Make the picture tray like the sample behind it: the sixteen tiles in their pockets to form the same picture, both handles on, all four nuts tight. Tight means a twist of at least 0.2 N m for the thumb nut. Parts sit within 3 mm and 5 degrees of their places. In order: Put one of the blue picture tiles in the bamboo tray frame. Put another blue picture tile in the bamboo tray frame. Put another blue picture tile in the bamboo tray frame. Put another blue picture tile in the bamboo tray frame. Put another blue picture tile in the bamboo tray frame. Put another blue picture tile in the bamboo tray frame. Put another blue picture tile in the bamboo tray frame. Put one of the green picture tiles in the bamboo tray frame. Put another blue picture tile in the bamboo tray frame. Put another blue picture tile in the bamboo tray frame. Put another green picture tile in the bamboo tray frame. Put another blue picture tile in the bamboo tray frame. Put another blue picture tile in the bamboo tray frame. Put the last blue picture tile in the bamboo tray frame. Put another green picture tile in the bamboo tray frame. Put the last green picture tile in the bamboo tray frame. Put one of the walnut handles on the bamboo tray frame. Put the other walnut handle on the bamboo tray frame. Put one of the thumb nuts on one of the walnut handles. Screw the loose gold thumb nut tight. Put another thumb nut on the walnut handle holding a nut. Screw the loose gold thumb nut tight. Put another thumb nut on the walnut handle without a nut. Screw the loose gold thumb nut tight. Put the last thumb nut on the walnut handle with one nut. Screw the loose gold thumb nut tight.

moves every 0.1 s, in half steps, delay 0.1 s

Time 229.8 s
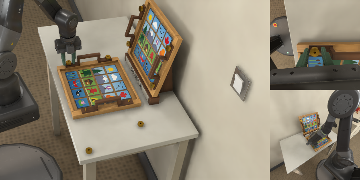C543 R446793603500600500586500551033e411652583

R498504499500390500500
R501502498500390500500
R501502498500390500500
R500504500500390500500
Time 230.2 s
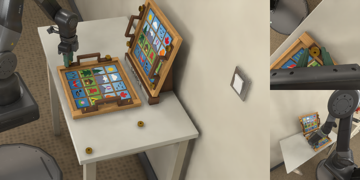C543 R446793603500600500519500598033e411652583

R500504500500398500480
R500504500502438501500
R498504499502480501500
hold
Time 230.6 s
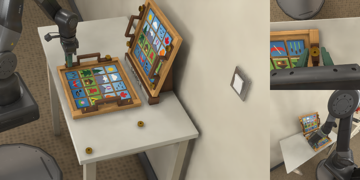C543 R446793603500600500461500592030e411652583

hold
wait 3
R500504500500546500500
R500504500500594500500
R500504500500608500500
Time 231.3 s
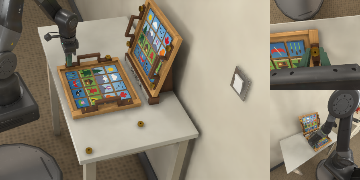C543 R446793603500600500475500597023e411652583

R500504500498608499500
R500504500498610499500
R500504500500610500500
R500504500500610500500
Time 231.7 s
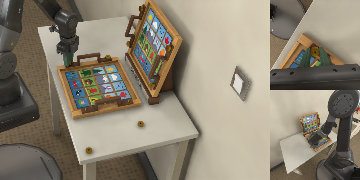C543 R446793603500600500555500583023e411652583

R500504500500610500500
R500504500500610500500
R500504500500610500500
R500504500500610500500
